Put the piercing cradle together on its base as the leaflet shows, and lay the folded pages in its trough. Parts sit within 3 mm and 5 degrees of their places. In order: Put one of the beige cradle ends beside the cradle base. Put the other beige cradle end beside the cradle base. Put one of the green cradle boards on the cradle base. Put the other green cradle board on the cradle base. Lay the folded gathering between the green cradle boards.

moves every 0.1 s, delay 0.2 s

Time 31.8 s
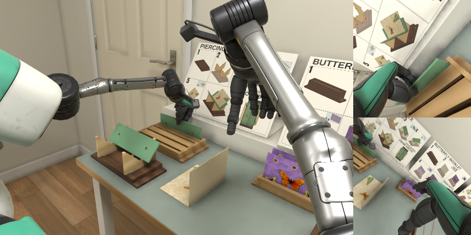C523 R534553368500600499564501576096t515488623i521606624m504606625r487607622l472604602e532550280 L504602477476594523431500427002t515463624i524446625m506446625r490460562l480461556e423556410

L483450482e476464502
L476455474499503501500t501490497i499505498r500499497l500499498
L472466472497517504500
L474477472495533507500
L477486475494541509500i499504499r499499499l500499499
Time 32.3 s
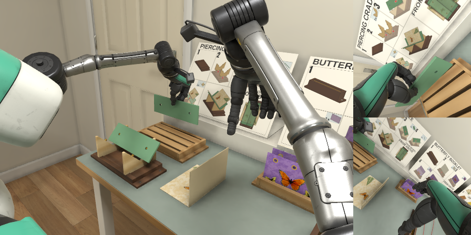C523 R534553368500600499564501576096t515488623i521606624m504606625r487607622l472604602e532551280 L498579470476594524430500429002t515463624i524445625m507446625r491460558l479461553e413541410

L480491477495542510500e471503512
L482494478497542511500e479504508
L483495478499543511500i499505498r500498499l500499499e485506507
L483498478501543511500e488507506
L482500479502542510500e490507506
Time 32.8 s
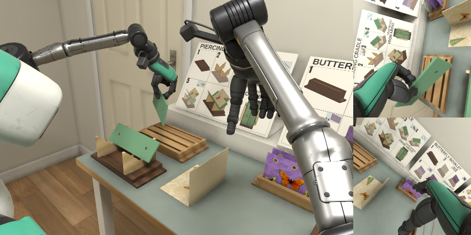C523 R534553368500600499564501576096t515488623i521606624m504606625r487607622l472604602e532550280 L485570455481592535402480499002t515463624i524445625m507446625r490459557l478459552e391539418

L482501478504542510500e490506505
L481502478505542509500e490506505
L480504478507542509500e488505504
L479505479508542508500e485506504
L478506479509542506500e482505504
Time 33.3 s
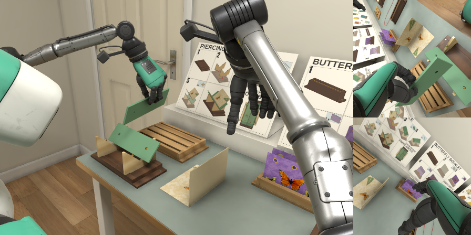C523 R534553368500600499564501576096t515488623i521606624m504606625r487607622l472604602e532551280 L477570445497587550429463560002t515463624i524446625m507446625r490457556l478458551e386542420

L477509479509542504500
L475510480510542503500
L474513482510542502500
L474516483510541500500e468514502
L474519484510541498500e466515500
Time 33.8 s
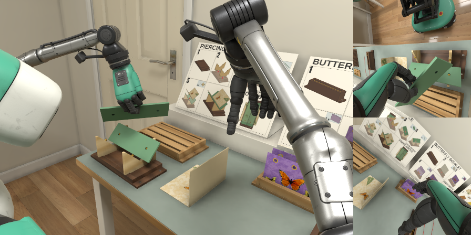C523 R534553368500600499564501576096t515488623i521606624m504606625r487607622l472604602e532551280 L465574432536576554501442582002t515463624i524446625m507446625r490457556l478458551e371548423

L476523486508538497500e465519499
L479527488506533497500
L485528491504521498500
L491526494502510499500
L496520496
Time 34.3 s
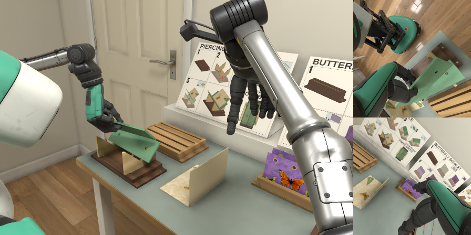C523 R534553368500600499564501576096t515488623i521606624m504606625r487607622l472604602e532551280 L454584424567567531544430556002t515463624i524446625m507446625r490457556l478458551e356556422

L499513498
L499507500
L499502500
hold
hold
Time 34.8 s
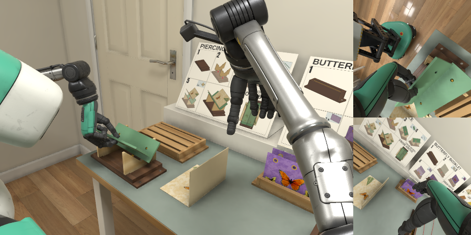C523 R534553368500600499564501576096t515488623i521606624m504606625r487607622l472604602e532551280 L452594423571566526548429551002t515463624i524446625m507446625r490457556l478458551e351560421

L500500500
L500502501500501500500
L499504501500503501500
L499505502501504501500t500490497m499507497
L499504501501503501500
L499502499
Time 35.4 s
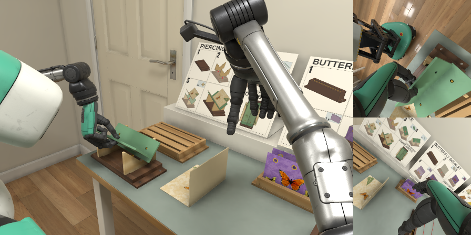C523 R534553368500600499564501576096t515488623i521606624m504606625r487607622l472604602e532551280 L452595423571566524550429550002t515463624i524446625m507446625r490457556l478458551e351561422

L498502498
L498503498
L498503498
L498502498
L499502498
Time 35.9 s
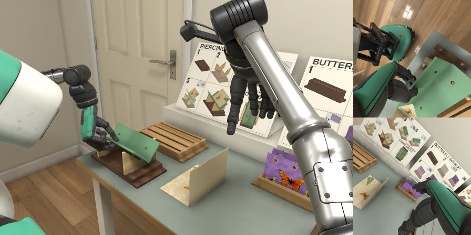C523 R534553368500600499564501576096t515488623i521606624m504606625r487607622l472604602e532551280 L451597422571567523551429548002t515463624i524446625m506447625r490457556l478458551e351561421

L499502499
L499501499
hold
hold
Li499503499
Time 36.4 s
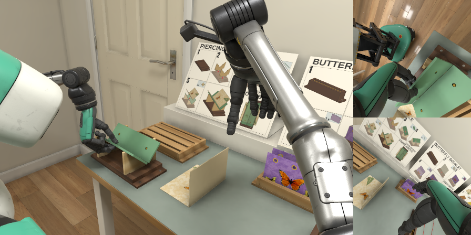C523 R534553368500600499564501576096t515488623i521606624m504606625r487607622l472604602e532551280 L451598422571567523551429548002t514463624i524446625m506447625r490457556l478458551e350562421

hold
Lt500495498i500502499m500503498
Lt500501500i500501500m500501500
L499499499i500499500m500499500
L499498499t500501500i500498500m500498500
Lt500502500i500497500m500497500
Lt500503500i500497500m500497500
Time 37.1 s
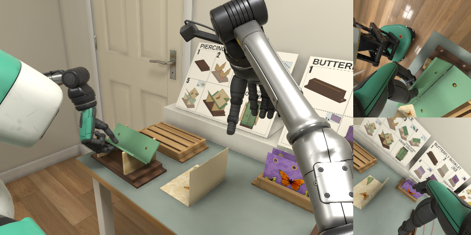C523 R534553368500600499564501576096t515488623i521606624m504606625r487607622l472604602e532551280 L450598422571567523551429548005t515465624i524445625m507446626r490457556l478458551e350562421

Lt500503500i500496500m500494500r500501504l500501503
Li500496500
Lr500502507l501502506
L496496498i500498500m500498500l500501503
L489490496r500499503l500500503
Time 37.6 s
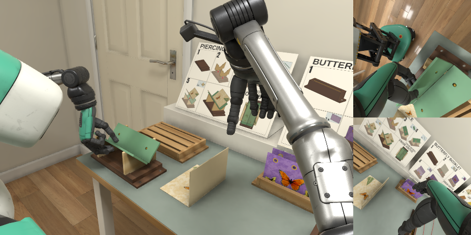C523 R534553368500600499564501576096t515488623i521606624m504606625r487607622l472604602e532551280 L450598422571567523551429548014t514468624i524439625m507439625r490458559l478459554e350562421

L495483492500499500500r500500502l500500502
L514478486499497501500r500500502e518485504
L534478480496490503500r500501502e540475508
L547482477491478506500l501500501
L551486476487469508500
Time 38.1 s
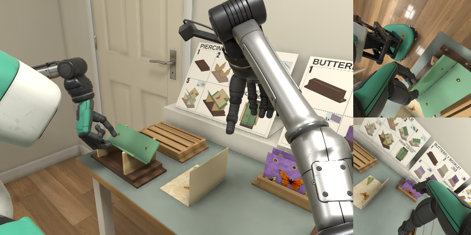C523 R533553368500600499564500576096t515488623i521606624m504606625r487607622l472604602e532551280 L455589416568569526549431554015t515468624i524438625m507438625r490459565l478461558e357556422

L548489478484465507500l500500501e559481498
L544491481483464505500e547485494
L541493483482463502500e539490493
L541494483482463500500e531494493
L540495484482463497500e523496494
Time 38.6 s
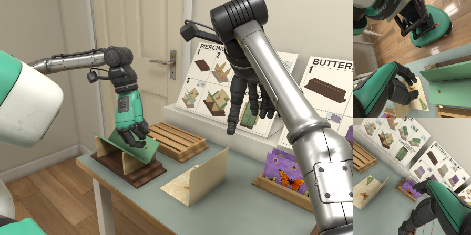C523 R534553368500600499564501576096t515488623i521606624m504606625r487607622l472604602e532551280 L479584405536586537507458590015t515468624i524438625m507438625r490459566l478461559e387546422

L541496485483463495500e519499495
L543496485484464493500e516497494
L544499485486467491500e514495493
L543500486488471491500e515495492
L538501488492479492500e518496491
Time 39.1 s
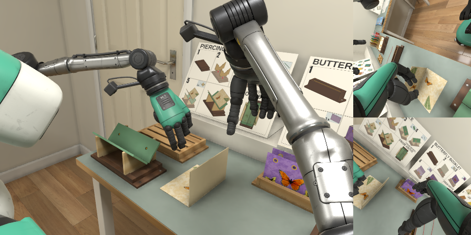C523 R534553368500600499564501576096t515488623i521606624m504606625r487607622l472604602e532551280 L500583397521593529449486585015t515468624i524438625m507438625r490459566l478461559e397544419

L531504491496488494500e517497491
L523506495498495497500
L514507498
L507506500
L503502501
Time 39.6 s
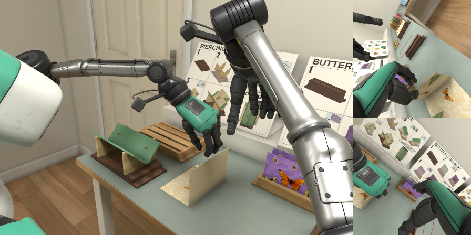C523 R534553368500600499564501576096t515488623i521606624m504606625r487607622l472604602e532551280 L517585392522595524427499569015t515468624i524438625m507438625r490459566l478461559e408542414

L500500501501500499500
hold
hold
hold
L502508502
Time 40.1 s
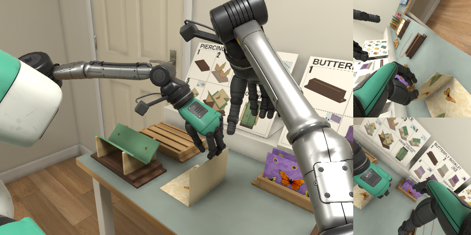C523 R534553368500600499564501576096t515488623i521606624m504606625r487607622l472604602e532551280 L518586392523594525427500569015t515468624i524438625m507438625r490459566l478461559e409543414

L505517504500499500500
L506522505
L505521505t500498500i500502500m500503500
L504518504t500495500i500504500m500505500
L503512503m500505500e501505501
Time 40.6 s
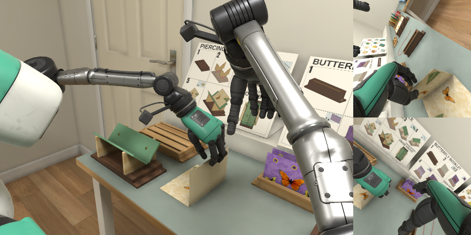C523 R534553368500600499564501576096t515488623i521606624m504606625r487607622l472604602e532551280 L521594394523594525427500568015t515468624i524438625m507438625r490459566l478461559e411548415

L501506501t500496500i500504500m500506500
L500501500t500496500i500504500m500506500
Lt500496500i500504500m500506500
Lt500496500i500505500
Lt500501500i500505500m500501499
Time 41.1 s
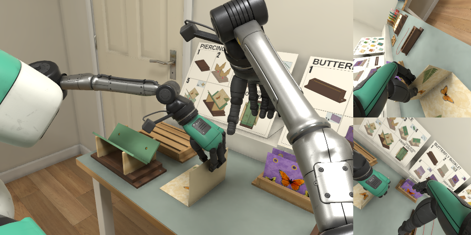C523 R534553368500600499564501576096t515488623i521606624m504606625r487607622l472604602e532551280 L521598395523594525427500568001t515462625i524445625m507447626r490459566l478461559e412549415

Lt501495498i499501499m499504498
Lt501488496i499503498m499507497r500500498l501500498
Lt502481493i498505497m499509496r500500497
L500497500m499509495l501500497
L499486500i498506497m499510495r500500497
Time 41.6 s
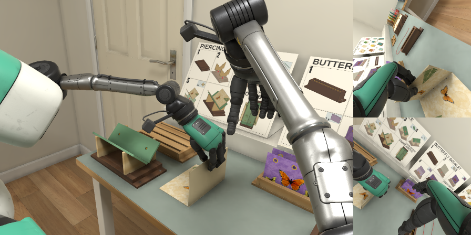C523 R534553368500600499564501576096t515488623i521606624m504606625r487607622l472604602e532551280 L521598395523594525427500568000t515461624i524447625m506448626r490459565l479461558e412549415

L498472500500501500500r500500497l500500498e498489496
L492457502502505501500i499507497l500500498e498485495
L485448503505512504500m499508496r500500497l500499498e498486494
L473450505510522507500e499484493
L463458505516532510500r500499497l500499498
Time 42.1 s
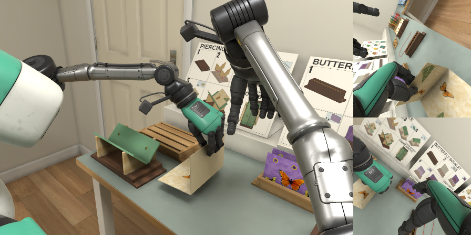C523 R534553368500600499564501576096t515488623i521606624m504606625r487607622l472604602e532551280 L518581396523594526433495574000t515460624i524447625m507449626r490460560l479460554e410544413

L455469506519538509500
L449480508521539508500e481490504
L444490511522538505500t501483494r499499499l500499498e467492510
L440496513522538501500e456498516
L438503518521537499500e446507519
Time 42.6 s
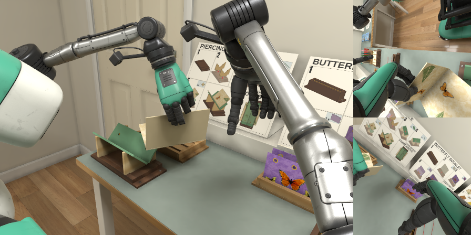C523 R534553368500600499564501576096t515488623i521606624m504606625r487607622l472604602e532551280 L494566400534585541494459591000t515460624i524447625m507449626r490459557l478459552e401538414

L437508522520535496500r500499499e437514518
L438514525518532495500e431523515
L441518526515529494500e430530509
L449523525511523494500e434534502
L458526522508518495500e445533496
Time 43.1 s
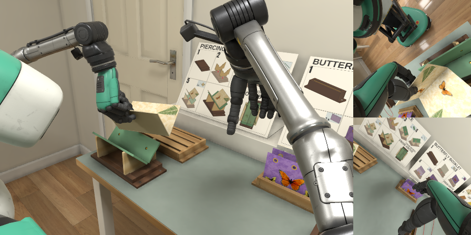C523 R534553368500600499564501577096t515488623i521606624m504606625r487607622l472604602e532551280 L465569410564567539535430562000t515460624i524446625m507449626r490457556l478458551e373544421

L470527516505510498500e462526494
L482525509e476515494
L491520504t500483493i498507498
L496513501
L499507500
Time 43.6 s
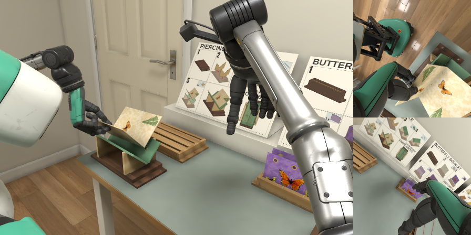C523 R534553368500600499564501576096t515488623i521606624m504606625r487607622l472604602e532551280 L448583419575559530543422546000t515460624i524446625m507449626r490457556l478458551e346559419

hold
hold
hold
hold
L499504499506503500500
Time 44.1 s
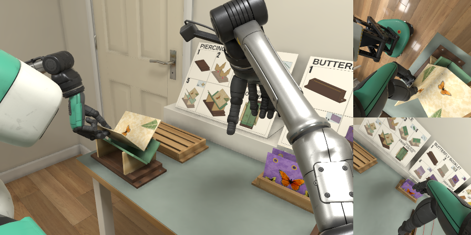C523 R534553368500600499564501576096t515488623i521606624m504606625r487607622l472604602e532551280 L448585419575559530543422546000t515460624i523446625m507449626r490457556l478458551e346560419

L498510499511504501500
L498512499508503501500
L499511499
L499509500
L500507500
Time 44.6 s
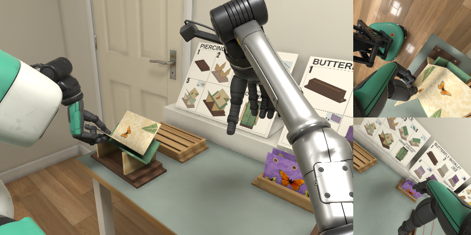C523 R534553368500600499564501576096t515488623i521606624m504606625r487607622l472604602e532551280 L447589419576557533546419536000t515460624i523446625m507449626r490457556l478458551e345561419

L500505499t499483493
L500503499
hold
hold
Lt499487495i499505498m499506497
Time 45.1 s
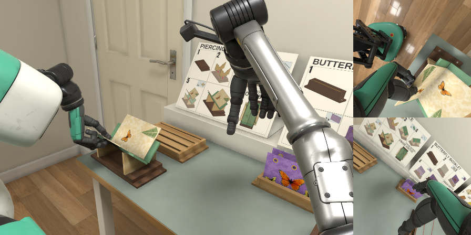C523 R534553368500600499564501576096t515488623i521606624m504606625r487607622l472604602e532551280 L447592418576557533546419536000t515460624i523446625m507449626r490457556l478458551e344562418

L499499499t500496498i500502499m500502499
Lt500501500i500499500m500499500
L499499499t500501500i500498500m500498500
L499499499t500501500i500498500m500498500
Lt500502500i500497500m500497500
Lt500505500i500494500m500493500r500501501l500501501
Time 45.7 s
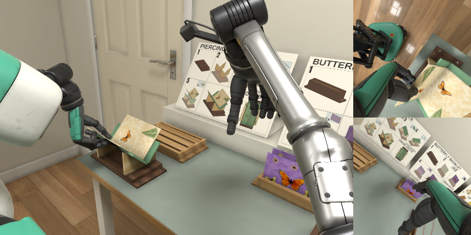C523 R534553368500600499564501576096t515488623i521606624m504606625r487607622l472604602e532551280 L447592418576557533546419536002t515463625i523445625m506447626r490457556l478458551e344562418

Lt500507500i500494500m500491500r500503503
Lt500504500r500502506l500501504
Lm500497500l501501503
L495496498r500500503l501501506
L488491495r500500502
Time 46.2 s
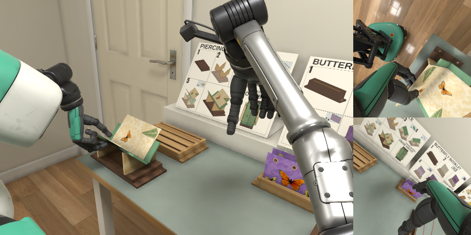C523 R534553368500600499564501576096t515488623i521606624m504606625r487607622l472604602e532551280 L447592418576557533546419536016t515469625i523438625m507438626r490460559l478459552e344562418

L482481492r500500502l500501504
L478471491r500500502l500500502
L481464492r500500502
L488459494r500500502
L494460497e507486501
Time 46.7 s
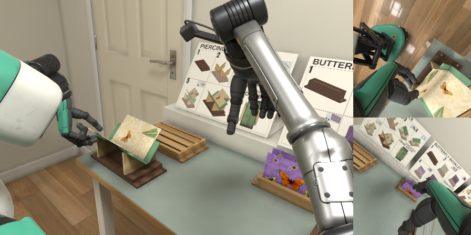C523 R534553368500600499564501576096t515488623i521606624m504606625r487607622l472604602e532551280 L440584415576557533545418536016t515469625i523438625m507438626r490460564l478461559e339562416

L498466499e510484501
L500474500
L500481500
L500489500
hold
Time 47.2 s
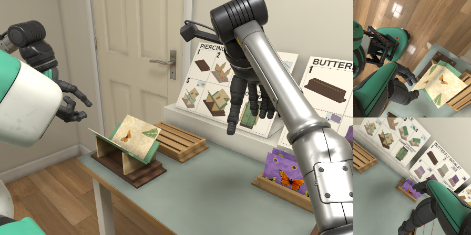C523 R534553368500600499564501576096t515488623i521606624m504606625r487607622l472604602e532551280 L436565414575557533546419536016t515469625i523438625m507438626r490460566l478461559e342556416

hold
hold
hold
hold
hold
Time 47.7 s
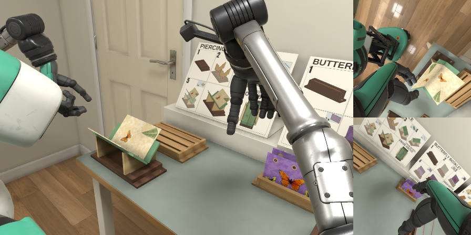C523 R534553368500600499564501576096t515488623i521606624m504606625r487607622l472604602e532551280 L436562414575557533546419536016t515469625i523438625m507438626r490460566l478461559e343555416

hold
hold
hold
hold
hold
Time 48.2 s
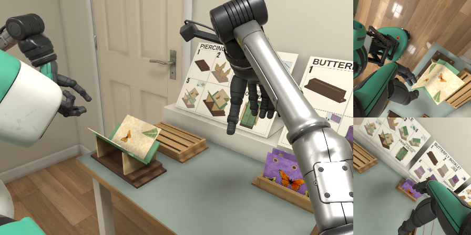C523 R534553368500600499564501576096t515488623i521606624m504606625r487607622l472604602e532551280 L436563414575557533546419536016t515469625i523438625m507438626r490460566l478461559e343555416

done
